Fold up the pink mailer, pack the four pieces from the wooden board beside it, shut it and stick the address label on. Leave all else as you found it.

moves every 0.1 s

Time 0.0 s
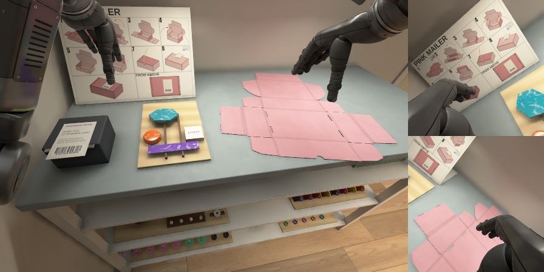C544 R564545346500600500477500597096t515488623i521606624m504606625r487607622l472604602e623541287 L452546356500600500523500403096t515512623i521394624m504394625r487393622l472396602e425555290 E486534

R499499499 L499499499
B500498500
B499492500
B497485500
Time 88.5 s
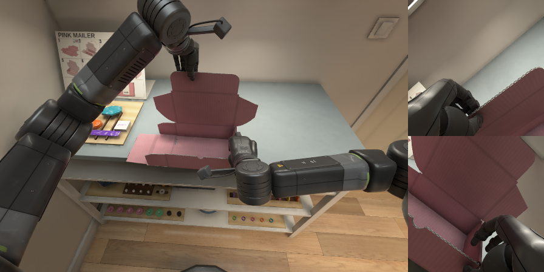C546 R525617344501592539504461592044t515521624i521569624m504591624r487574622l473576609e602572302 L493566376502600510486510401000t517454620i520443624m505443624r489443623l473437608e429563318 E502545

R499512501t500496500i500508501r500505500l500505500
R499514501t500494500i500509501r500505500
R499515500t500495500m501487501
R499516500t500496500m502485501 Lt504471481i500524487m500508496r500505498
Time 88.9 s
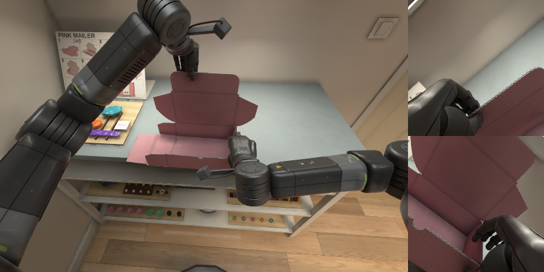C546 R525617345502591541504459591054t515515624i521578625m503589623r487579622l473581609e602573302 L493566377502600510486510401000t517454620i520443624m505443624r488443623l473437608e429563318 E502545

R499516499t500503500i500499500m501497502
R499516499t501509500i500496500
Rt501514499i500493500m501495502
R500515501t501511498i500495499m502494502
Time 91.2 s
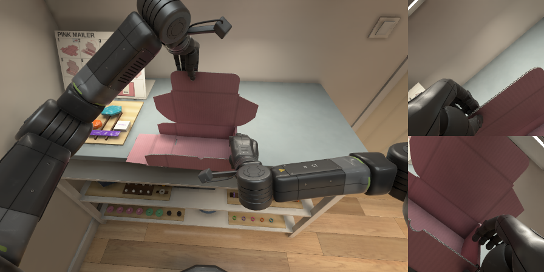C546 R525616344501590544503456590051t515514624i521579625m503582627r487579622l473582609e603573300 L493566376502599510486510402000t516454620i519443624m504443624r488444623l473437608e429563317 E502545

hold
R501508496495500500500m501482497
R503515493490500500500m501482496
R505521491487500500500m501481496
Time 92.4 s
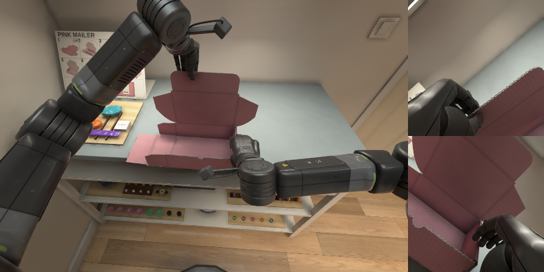C546 R526614342501593537502463593045t515513624i521580625m504566622r487582622l473584609e604571300 L493566376502599510486510402000t516454620i519443624m504443624r488444623l473437608e429563317 E502545

R502481501495487498500m500497500
R503491503495482497500m500516505
R503495505495481497500m500519505
R503497505495481498500m500517503
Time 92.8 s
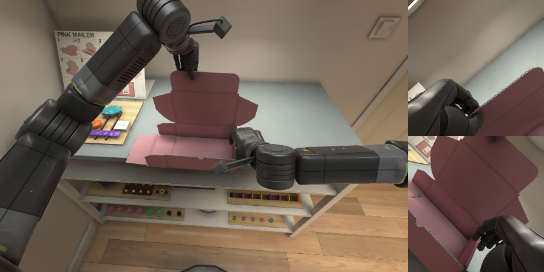C546 R527610343497595531480469593048t515513624i521581625m504572624r487582622l473584609e612563296 L493566376502599510486510402000t516454620i519443624m504443624r488444623l473437608e429563317 E502545

R503498505496481498500t500502500i500498500m500507501r500498500l500498500e517483486
R503498505496481497500
R502499505496481497500i500499500
R502499506496481497500 Lt504471482m500508497r500504499
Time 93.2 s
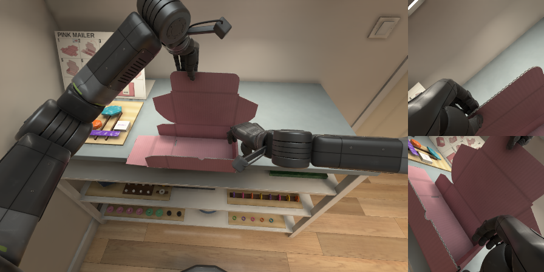C546 R528610345494597525458475587049t515514624i521579625m504579625r487580622l473582609e618557291 L493566376502599510486510402000t516454620i519443624m504443624r488444623l473437608e429563317 E502545

R502499506496482497500t500501500i500499500m500499500r500499500
R501499506496482497500t500505500i500498500r500497500l500497500
R501500507496481498500t500501500i500499500r500499500l500499500 Lr500502499
R501501507496481498500t500502500i500499500r500496500l500496500
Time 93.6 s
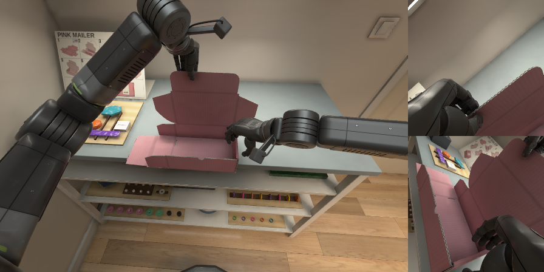C546 R529610348493598516432483572045t515517624i521578625m504578625r487578622l473580609e619551290 L493566376502599510486510402000t516454620i519443624m503443624r487444623l473437608e429563317 E502545

R500501507496481497500t501515497i499492499m500496499r500495500l500495500e491480508
R500501507496481496500t500502500i500497500m500497500r500497500l500498500
R500500508496482497500t499500500m500500501r500497500l499497500
R500501508496482497500t500508499i500495500m500497500r500497500l499497500
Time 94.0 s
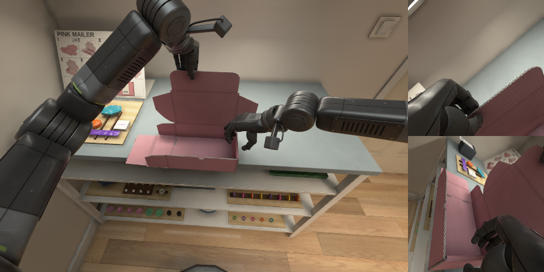C546 R529610351494599508415490552037t515522624i521574625m504576625r487574622l473576609e615544293 L493566376502599510486510402000t516454620i519443624m503443624r487444623l473437608e429563317 E502545

R500501508496481497500t500501500i500497500m500497500r500497500l500498500
R499501507496480497500t500501501i500496500m500495500r500497500l500497500
R499502507496480497500t500497501i500500501m499500500r500497500l500497500
R499505506496481497500t501512498i500494499m500498499r500497500l500496500e482510515
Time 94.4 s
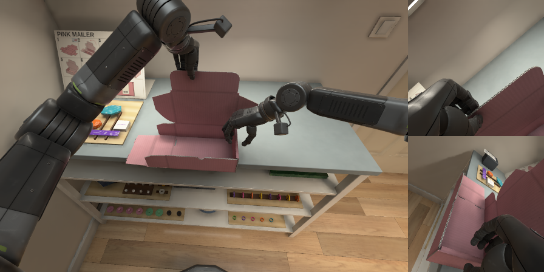C546 R529611354497600501404496528031t515524624i521570625m504572625r487570622l472572609e610550297 L493566376502599510486510402000t516454620i519443624m503443624r487443623l473437608e429563317 E502545

R499508507496482497500t500502500i500498500m500497500
R499517504497486498500t500508499i500494499m500497500
R499528500t499495502i500501501m500501501
R500535498t499496501m500498500
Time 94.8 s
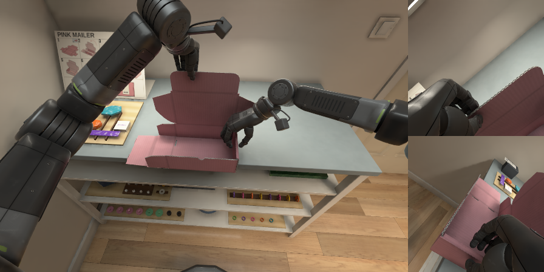C546 R529619356500600496400500509021t515531624i521565625m504570625r487568622l473570609e604556302 L493566376502599510486510402000t516454620i519443624m503443624r487444623l473437608e429563317 E502545

R500536498
R499526498t500498500e495511503
R499510499e497503502
hold
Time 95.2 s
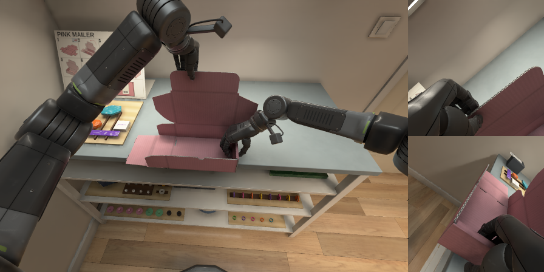C546 R529629355500600496400500509026t515526625i521567626m504568625r487568622l473570609e603560302 L493566376502599510486510402000t516454620i519443624m503443624r487443623l473437608e429563317 E502545

R500499499t500502500i500497500r500499500l500499500
Rt500505500i500494500m500496501r500495500l500495500
Rt500505500i500493500r500495500
Rt500505500i500493500m500495500r500495500l500495500
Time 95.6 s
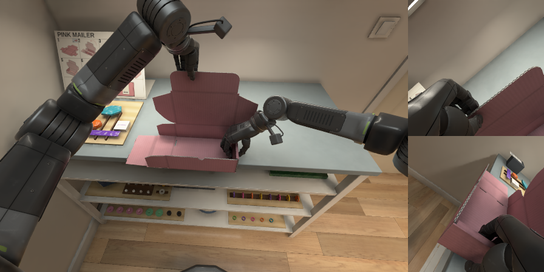C546 R529630355500600497400500510018t515530625i521562626m504565626r487564622l473566609e603561302 L493566376502599510486510402000t516454620i519443624m503443624r487443623l473437608e429563317 E502545

Rt500505500i500493500m500494500r500495500l500495500
Rt500505500i500493500m500494500r500495500l500495500
Rt500505500i500493500m500494500r500495500l500495500
Rt500500499i500498499m500494500r500495500l500494500
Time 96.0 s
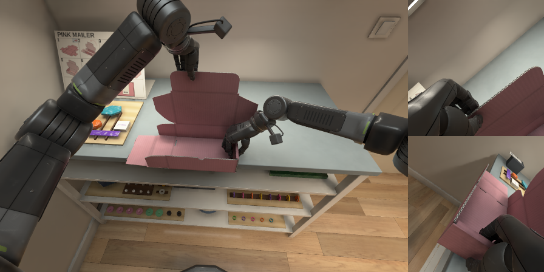C546 R529629356500600497400500510008t515534625i521557627m504559626r487559622l473561609e603561302 L493566376502599510486510402000t516454620i519443624m503443624r487443623l473437608e429563317 E502545

Rt500500499i500499498m500494499r500494500l500494500
Rt500506499i500492498m500498499l500493500
Rt503524492i499484494m500496497r501497499l500493500
Rt505539482i498477490m501492495r501494498l501497499 Lt503472483i500525487r500503499
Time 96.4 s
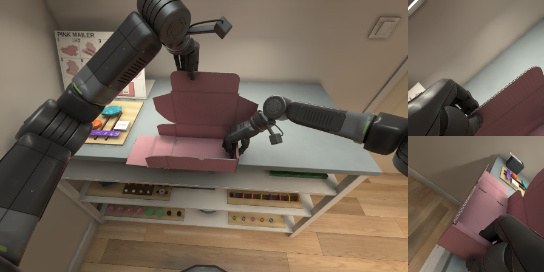C546 R529629356499600497400500509006t515534625i522554627m504555626r487555623l472554610e603561302 L494566376502599510486510402000t516454620i519443624m503443624r487444623l473437608e429563317 E502545

Rt507545474i496473487m501489494r501493497l502495498
R501500499500500499500m501490495
R500502500500500498500t507544474i497473486l502496499
R500503500500501497500r501493497 Li498524487r501502500
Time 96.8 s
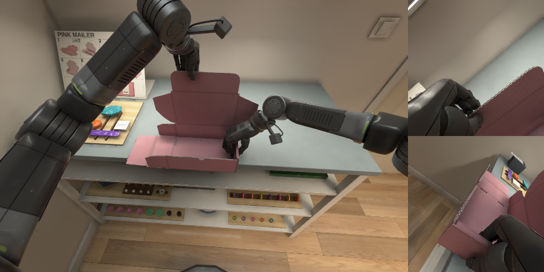C546 R529629356501600497400501508003t515536625i522553626m505554625r487554622l472554610e603560303 L493566376502599510486510402000t517455620i522443624m503443624r487444623l473437608e429563317 E502545

R500504499499501497500t506544475
R500505499
Lr500500499
hold
hold
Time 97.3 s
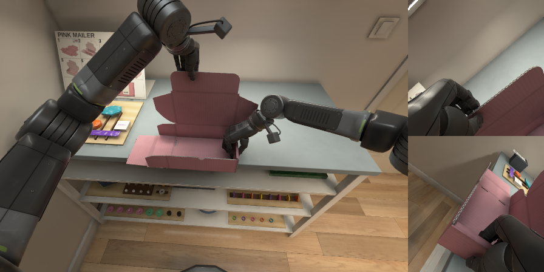C546 R529630356503600496400503509003t515535625i522553626m505554625r487554622l473553610e602560304 L493566376502599510486510402000t516454620i521443624m503443624r487443623l473437608e429563318 E502545

L500500500507500499500r500504499
L500500500515501498500
L500499500519501497500
L501499500520501496500
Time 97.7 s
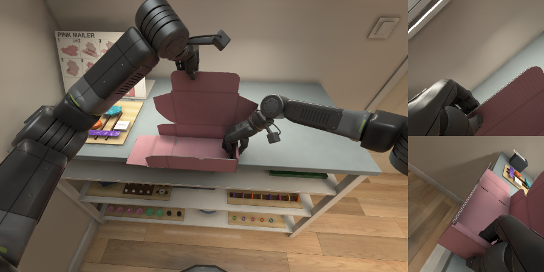C546 R529630356503600496400503509003t515535625i522553626m505554625r487554622l473553610e602560304 L494566377503597523485523404000t516454620i521443624m503443624r487444623l473437608e425567316 E502545

L501500500520501496500m501508496r501501500
Ri497474487m500492496l501496498 L500500499520501497500
L500502498520500497500
L499504497520500496500
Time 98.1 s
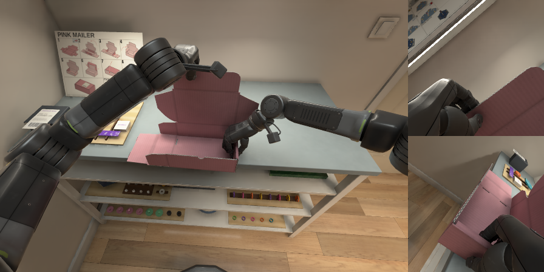C546 R529630356503600496400503509003t515535625i521553626m505554625r487553622l472552609e602560304 L494566378508587549486549414000t516454620i521443624m504443625r488443623l473437609e419575312 E502545

L499506496520500496500
L498509497520500496500i499525487r500503499l500502500e487523485
L499513499520500496500
Rl503498499 L499517501519499497500t503474485r500504498
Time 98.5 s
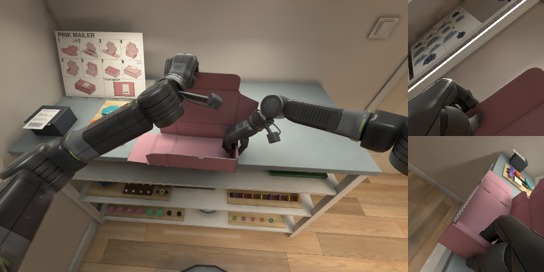C546 R529629356503600496400503509003t515536625i521553626m505554625r487553622l472552609e602560304 L494568378513566574489575435000t516453619i521442625m504442625r487442624l473435609e414585306 E502545

L499521502519499497500
L499525503519499496500
L499529504518500496500t502477486i499527486m501511495r501508497
Rm500492497r501493497l501499499 L499531504516500497500t502479489i499525488m501511495e501527480
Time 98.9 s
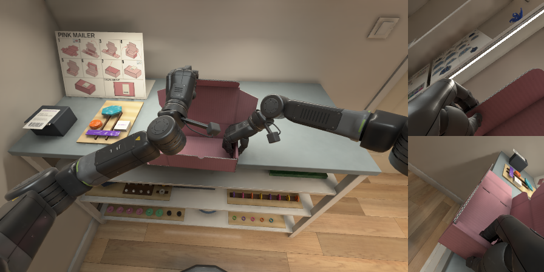C546 R529630356503600496400503509003t515536625i521553626m505554625r487553622l473553609e601560304 L494573378515542590493591459000t516452620i521441625m504441625r487441623l473437609e413597299 E502545

L499528502512499498500t501485492i499521490m501509496r501507498e502519485
L499522499506499498500t500489495i500515494m500506498r501504499e502513489
L499518498503500499500t500495497i499504498m500501499r500501500
L499516497502500499500t499497498i497498500m500499500r500498500l500499500
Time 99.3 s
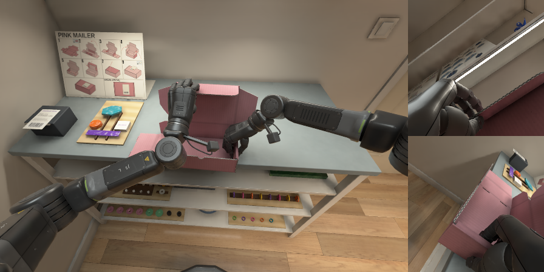C546 R529630356503600496400503509003t515536625i521553626m505554625r487553622l473553609e602560304 L494581378516529594495596471000t516457622i523443624m504442625r487442623l473438609e414603293 E502545

L499515498t500497498i498498500m500498500r500498500l500498500
L499514498i499499500
L499513498498500500500t500498499i499499500m500499500r500499500l500498500
L499514498497500500500t500501499i499498500m500498500r500497499l500496500
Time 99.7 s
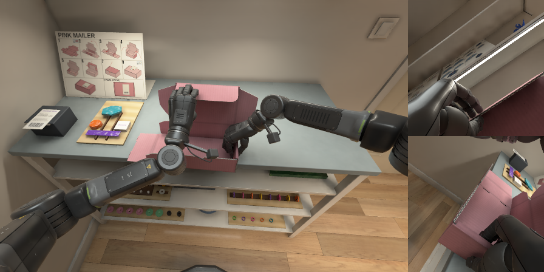C546 R529630356503600496400503509003t515536625i521553626m505554625r487553622l473553609e602560304 L494584376516527595496596473005t516457621i521438625m504437626r487438624l473436609e414605291 E502545

Rm500493496l500499500 L499514498t499512501i499492500m500494499r500490498l500492500
L499515498497499500500t499512502i500496500m501499499r500493498l500497500
L499514499496499500500t499517503i500492500m501496499r501492498l499494500
L499514499495500501500t500509502r500498499l499497500
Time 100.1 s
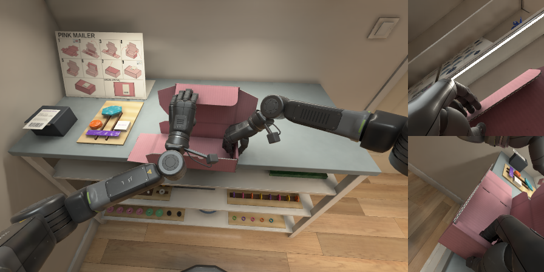C546 R529630356503600496400503509003t515536625i521553626m505554625r487553622l473553609e602560304 L494589375516530594495596471024t515468623i521430626m504428626r487430622l473430609e414607289 E502545

L499515498495500501500t500509501i500491499m500498498r500497500l499494500
L499516498494500501500l500497500
L499512499i501497500
L499504499497500500500i500503500m500505498e498498502
